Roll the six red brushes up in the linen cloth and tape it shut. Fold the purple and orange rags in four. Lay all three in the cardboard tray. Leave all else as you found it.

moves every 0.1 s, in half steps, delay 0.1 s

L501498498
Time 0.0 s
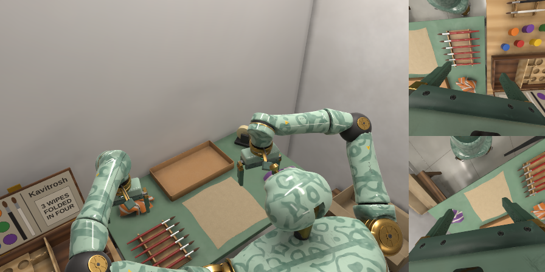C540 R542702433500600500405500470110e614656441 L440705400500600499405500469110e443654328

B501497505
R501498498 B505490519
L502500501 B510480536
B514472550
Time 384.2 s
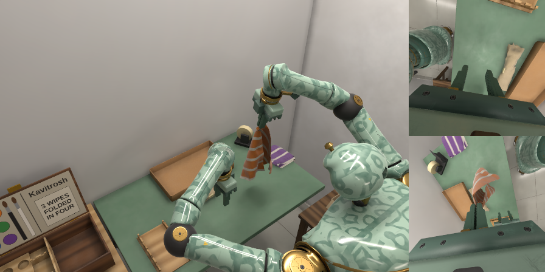C540 R550679475488598517535521408002e622657472 L514732437503600503443500582040e483695371

R519502507495530506500 L511498508512500481500
R519502507495530506500 L511500508514500482500
R519502510497530505500 L513500509513500484500
R519502510497530505500 L514498507511500483500
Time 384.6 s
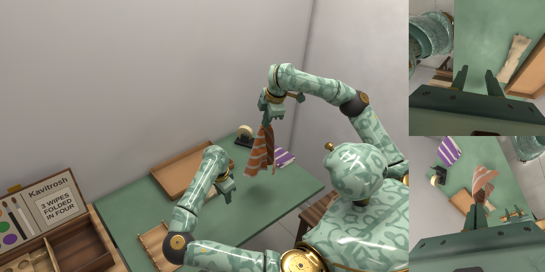C540 R554679478487598517512519403002e627656474 L517733439516598511443500582040e482700368

R520500508495530506500 L513498509511500483500
R520500508495530506500 L513498509511500483500
R519502507497530505500 L513498509511498483500
R519502507497530505500 L511500508513498484500
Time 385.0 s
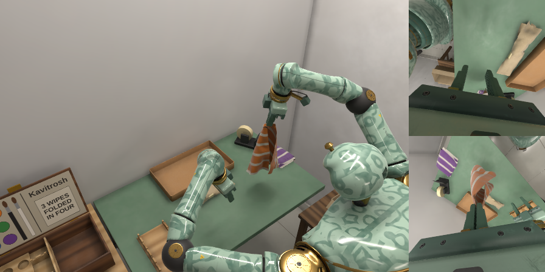C540 R558680480487598518488516402002e632654476 L520732442528594519443500582040e481705365

R519502507496530507500 L511500508513500484500
R520502508495530506500 L513498509511500483500
R519502510495530504500 L513498509511500483500
R519502510497530505500 L513500509513500484500
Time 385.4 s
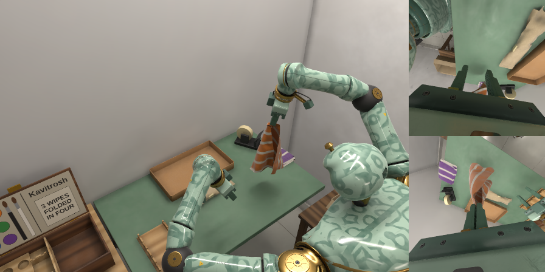C540 R562681482487597518466512407002e637653476 L522732444540588527443500582040e481710363

R519502507496530507500 L513498509514500482500
R520502508496530507500 L513498509512500481500
R519502510497530505500 L511498508511500483500
R519502507495530504500e519500503 L511498508513500484500
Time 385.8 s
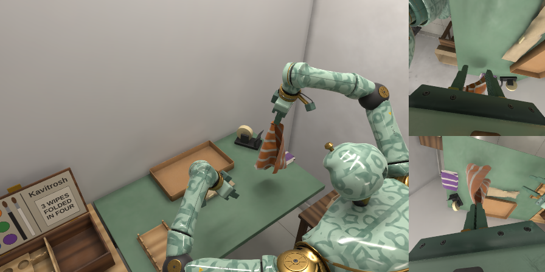C540 R566682484486597519445508417002e643651477 L525732446551579535443500582040e481715360

R519500507495530506500 L513500509513500484500
R518502509496530507500 L513500509511500483500
R519502510497530505500 L513498509511500483500
R520502508497530505500 L513498509511498483500
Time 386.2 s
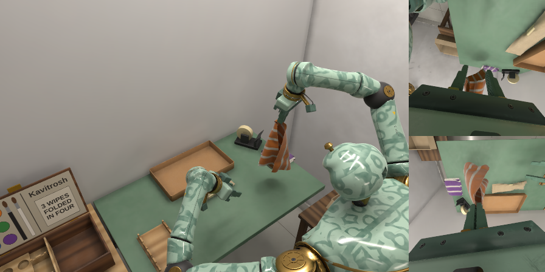C540 R570682486486597519427503432002e647651477 L528732448560569542443500582040e482720358

R519500507496530507500 L513498509511498483500
R519502507495530506500 L513498509513500484500
R520502508495528504500 L513500509514500482500
R519502510497530505500e518502505 L511500508512500481500
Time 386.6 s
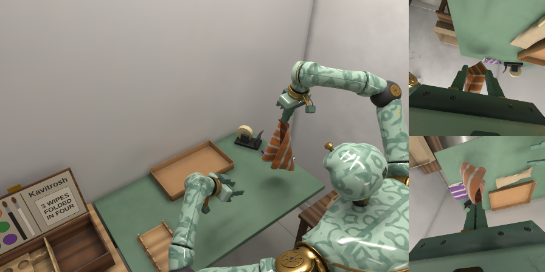C540 R574683488486597519414497450002e652650477 L530732450567557548442500582040e483726356

R519502507497528505500e515510510 L512498506510500485500
R512502504498518504500 L509498505506500492500
hold
L500498500501500498500
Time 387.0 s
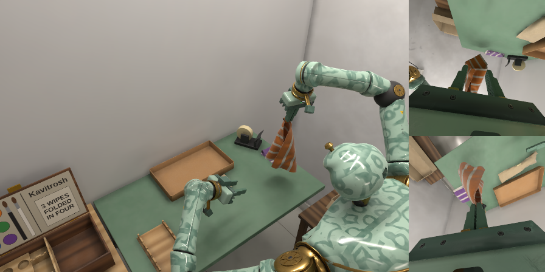C540 R577684490486597520407494465002e654651478 L532732452572547551442500582040e484729355

hold
L501500498
hold
hold
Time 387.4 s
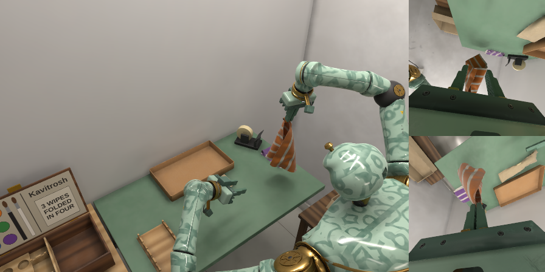C540 R577684490486597520407494465002e654651478 L532732452572547551442500582040e484729355

hold
hold
hold
hold
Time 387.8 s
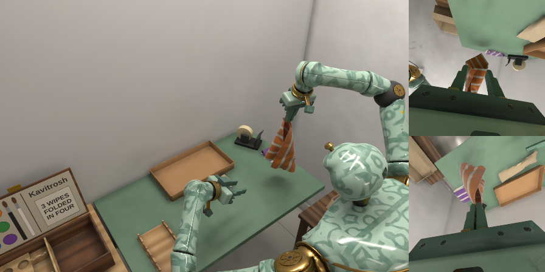C540 R577684490486597520407494465002e654651478 L532732452572547551442500582040e484729355

hold
hold
hold
hold
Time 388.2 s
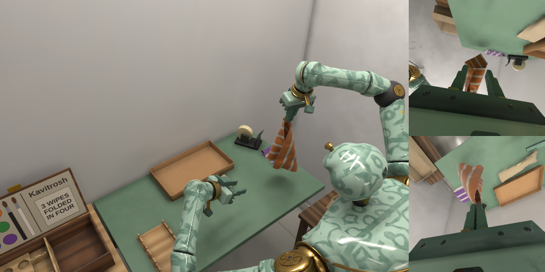C540 R577684490486597520407494465002e654651478 L532732452572547551442500582040e484729355

hold
hold
hold
hold
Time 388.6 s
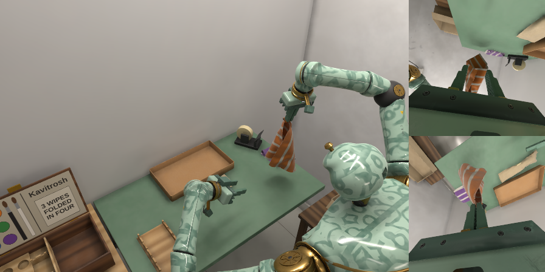C540 R577684490486597520407494465002e654651478 L532732452572547551442500582040e484729355

hold
hold
hold
hold
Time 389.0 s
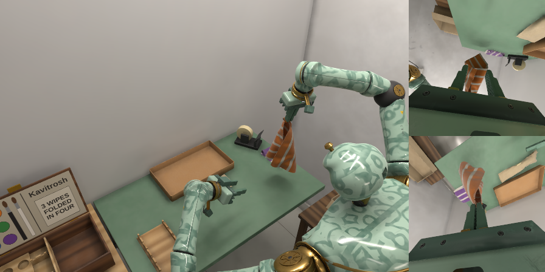C540 R577684490486597520407494465002e654651478 L532732452572547551442500582040e484729355

hold
hold
hold
hold
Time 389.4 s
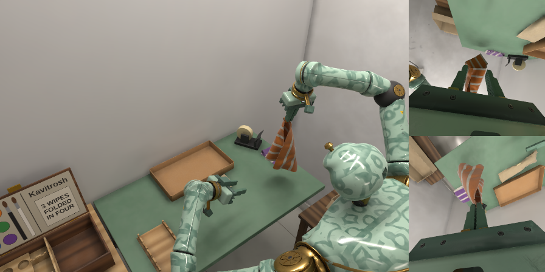C540 R577684490486597520407494465002e654651478 L532732452572547551442500582040e484729355

hold
hold
hold
hold
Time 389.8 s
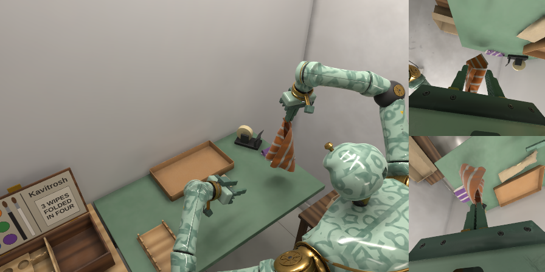C540 R577684490486597520407494465002e654651478 L532732452572547551442500582040e484729355

hold
hold
hold
hold
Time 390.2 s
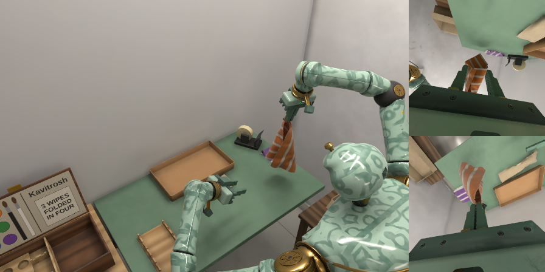C540 R577684490486597520407494465002e654651478 L532732452572547551442500582040e484729355

hold
hold
hold
hold
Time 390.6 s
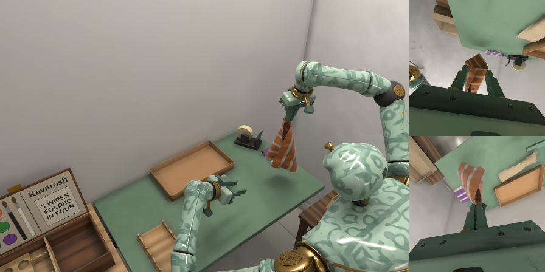C540 R577684490486597520407494465002e654651478 L532732452572547551442500582040e484729355

hold
hold
hold
hold
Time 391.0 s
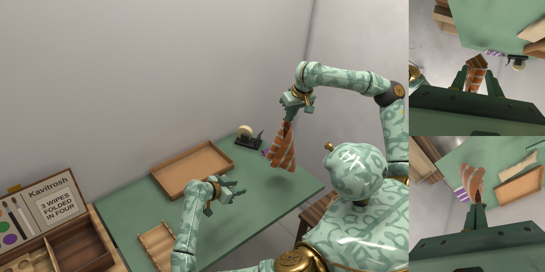C540 R577684490486597520407494465002e654651478 L532732452572547551442500582040e484729355

hold
hold
hold
hold
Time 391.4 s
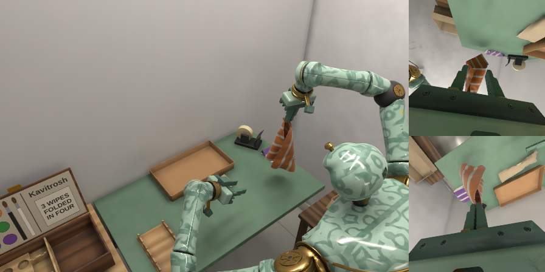C540 R577684490486597520407494465002e654651478 L532732452572547551442500582040e484729355

hold
hold
hold
hold
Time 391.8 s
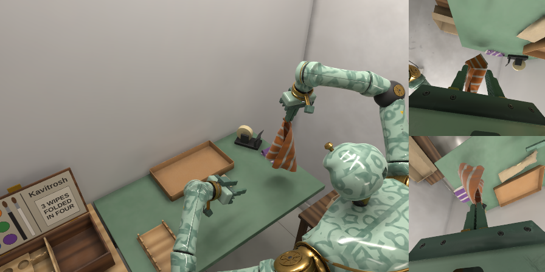C540 R577684490486597520407494465002e654651478 L532732452572547551442500582040e484729355

hold
hold
hold
hold
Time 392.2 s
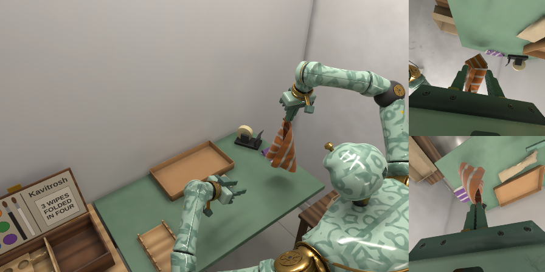C540 R577684490486597520407494465002e654651478 L532732452572547551442500582040e484729355

hold
hold
hold
hold
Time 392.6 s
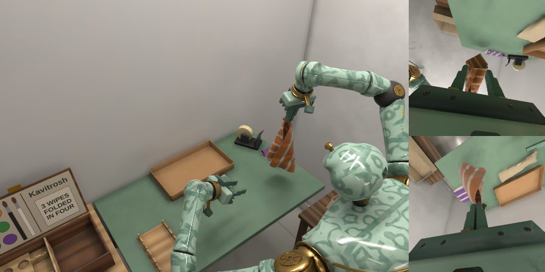C540 R577684490486597520407494465002e654651478 L532732452572547551442500582040e484729355

hold
hold
hold
hold
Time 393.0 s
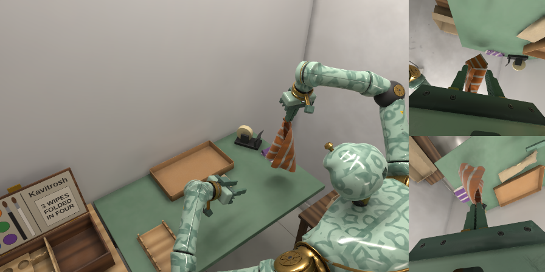C540 R577684490486597520407494465002e654651478 L532732452572547551442500582040e484729355

hold
hold
L517492520503510495497
L536484539506520489500
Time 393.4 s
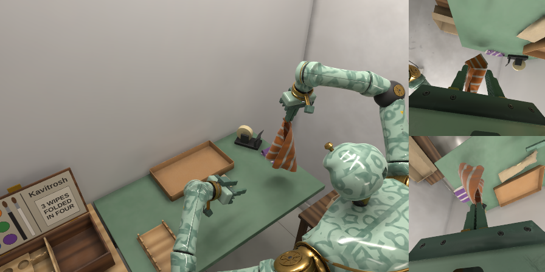C540 R577683490486597520407494465002e654651478 L533732452573546550443500582040e485730358

L543482547506522488500
L543482547506522488500
L541482546506522488500
L541484546506522488497
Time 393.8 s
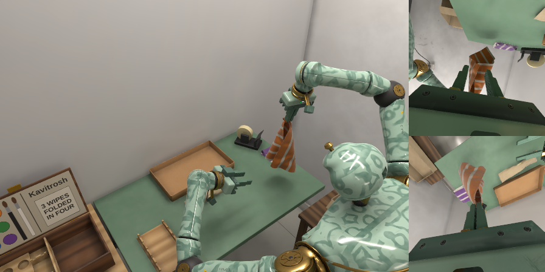C540 R577684490486597520407494465002e654651478 L542728463585537538459501591037e490733375

L542486545506522488500
L543488538506520489500
L540496528504512493500
R501498498 L535502519
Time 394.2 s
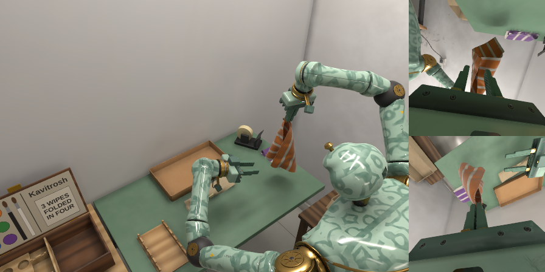C540 R577684490486597520407494465002e654651478 L551726472593528525474500596034e497733389

L535506511
L536508510
L536510510
L534510509
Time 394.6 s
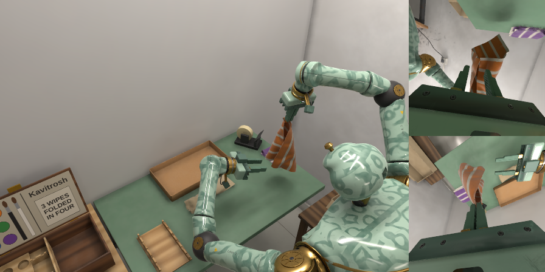C540 R577683490486597520407494465002e654651478 L558728475593527525474500597034e501735393

L521506504
L507500499
hold
hold
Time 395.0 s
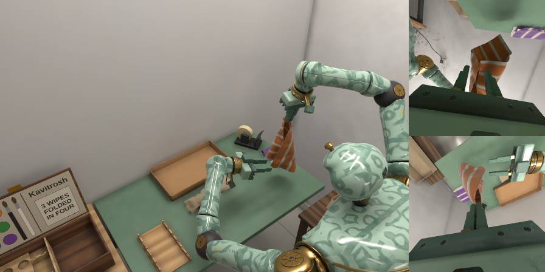C540 R577683490486597520407494465002e654651478 L562729476593527525474500597034e502736393

hold
hold
hold
hold
hold
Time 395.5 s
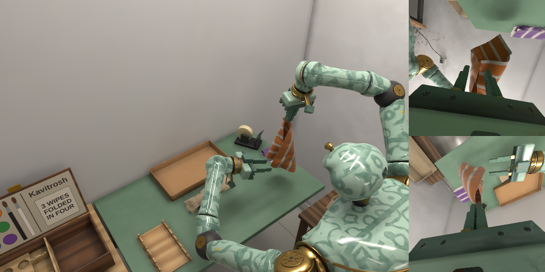C540 R577684490486597520407494465002e654651478 L562729476593527525474500597034e502736393

hold
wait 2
L511502501
L521506504500500500497
L526508507
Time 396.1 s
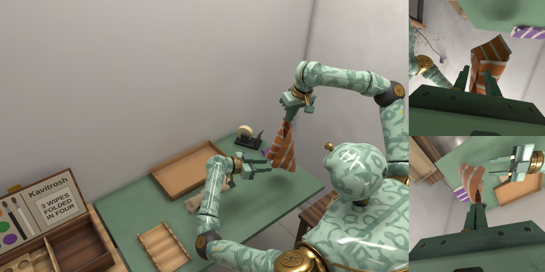C540 R577683490486597520407494465002e654651478 L563729476593527525474500597034e503737394

L524508506
L524508506
L524508506
hold
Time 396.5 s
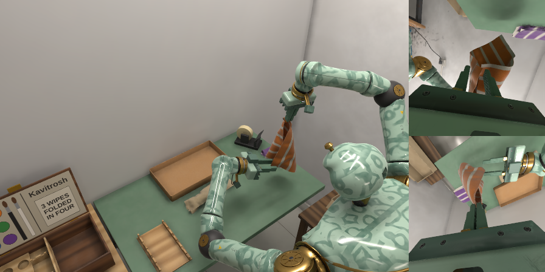C540 R577683490486597520407494465002e654651478 L569731478593527525474500597031e505738396

L504500500
hold
L501498498500500500491
hold
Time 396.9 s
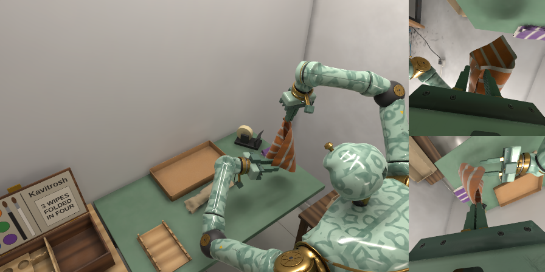C540 R577683490486597520407494465002e654651478 L570732478593527525474500597029e505738396

hold
hold
L500500500500500500493
hold
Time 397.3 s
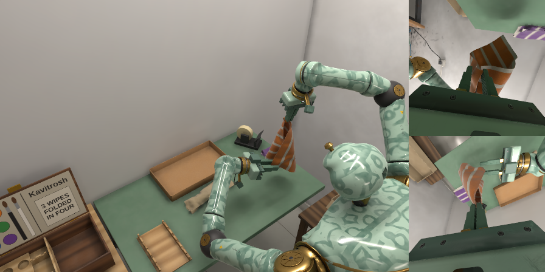C540 R577684490486597520407494465002e654651478 L570732478593527525474500597015e505738396

hold
L501498498
hold
hold
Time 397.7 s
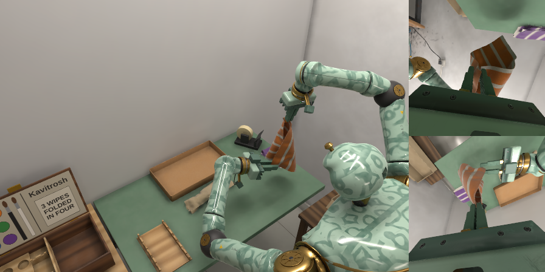C540 R577684490486597520407494465002e654651478 L570732478593527525474500597015e505738396

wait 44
L501498498500500500492
hold
hold
L500500500500500500504
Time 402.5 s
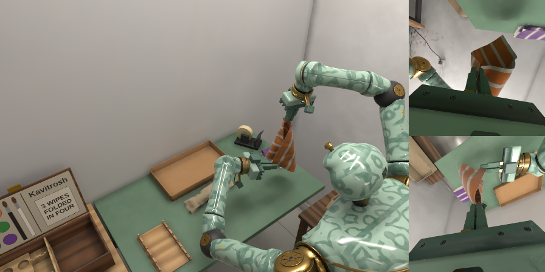C540 R577684490486597520407494465002e654651478 L570731478593527525474500597005e505738396

L500500500500500500495
hold
hold
hold
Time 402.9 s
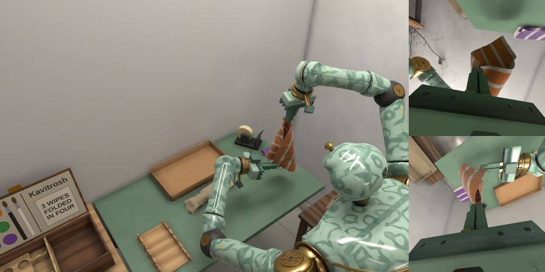C540 R577684490486597520407494465002e654651478 L570732478593527525474500597002e505738396

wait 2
R506502501490508506500 L494484495496496512500
R509506505481516510500 L485472490492492525500
R512508506477518513500 L481466488489492530500
R512508504477518513500 L482466486488494528500
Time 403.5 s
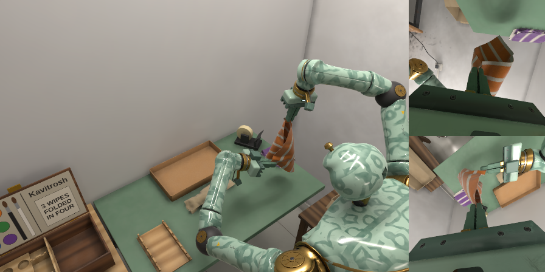C540 R578685491481598511405484475002e657653480 L567727477587541527470501595002e500730396

R512508504478518511500 L481466488490494528500
R511508506478518511500 L481466488490494528500
R511508506477518513500 L481466488490492528500
R511508506477520513500 L484466487490492528500
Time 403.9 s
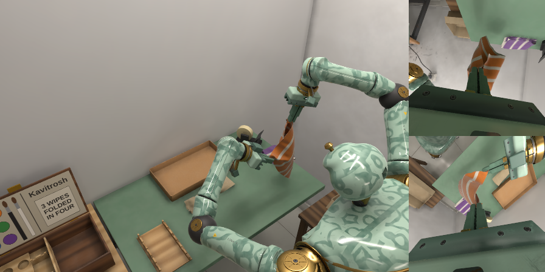C540 R580687492473596497404473491002e663657483 L563720474574561528464502593002e496715397

R511508506478518511500 L484466487488494528500
R512508504478518511500 L482466486489494526500
R512508504480518512500 L481468488491492527500
R512510504477518513500 L483468489490492528500
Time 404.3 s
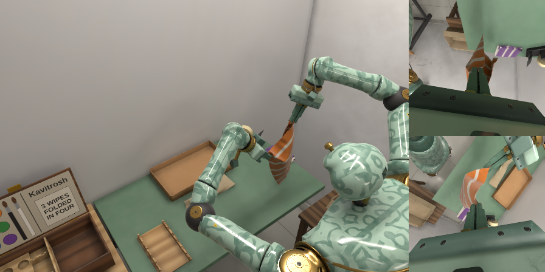C540 R583689493464592487407465510002e670662485 L558713472559577526459501591002e496700398

R512512504477518513500 L483470489490494528500
R511514506478518511500 L485474490488494528500
R507514504477518509500e523534512 L489482492488494523500
R504512500475516505500e513546518 L492488494491494518500
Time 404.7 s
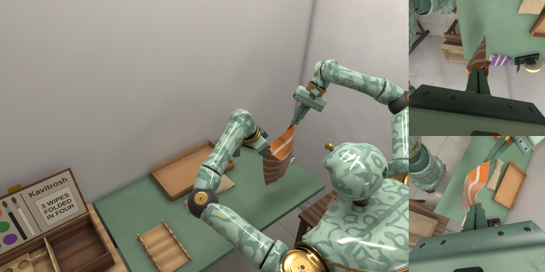C540 R585692495454586477413461529002e676669487 L555708470541589521454501589002e499686399

R504512500473516504500e504552522 L494492495493496514500
R504512500473516504500e505554521 L494494495493496514500
R505510498473516504500e510550514 L494494495492494516500
R505512498474514502500e509546514 L494494495493494514500
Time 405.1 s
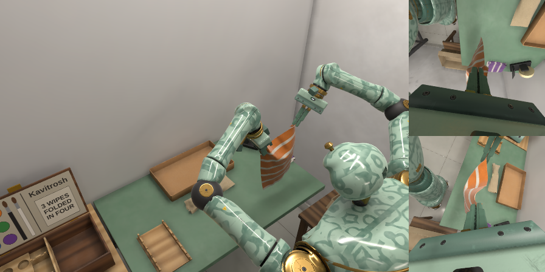C540 R586695495448579467419466547002e677680492 L553706469530594517451501587002e503680400

R504514500474514502500e509544509 L493496496491496513500
R503514499473516504500e509548509 L495496497491496513500
R505514498473516504500e516544504 L496498495493496514500
R504516500473516504500e512540504 L496498495493496514500
